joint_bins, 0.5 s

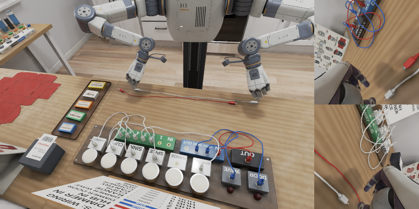R joints 97 55 -121 141 40 -96 81, 392 -273 872, -9 -48 -87, 99 0 -11, 14, tips 15 26 124, 15 67 125, 7 43 74, -10 40 66, -21 39 60. L joints 83 72 -106 142 32 -93 66, 392 332 874, -8 47 -88, -100 -3 8, 13, tips 15 -27 125, 15 -67 125, 6 -43 74, -10 -40 66, -21 -39 59. Torso joints 653. Base. Camera 1011 91 1485, -61 -25 -75, -25 96 -12

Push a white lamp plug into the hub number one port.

99 75 102 116 102 70 162 37 128 128 128 128 128 128 128 128 128 128 128 128 128 128 128 105 83 95 119 77 70 150 35 128 128 128 128 128 128 128 128 128 128 128 128 128 128 128 128 128 128 128
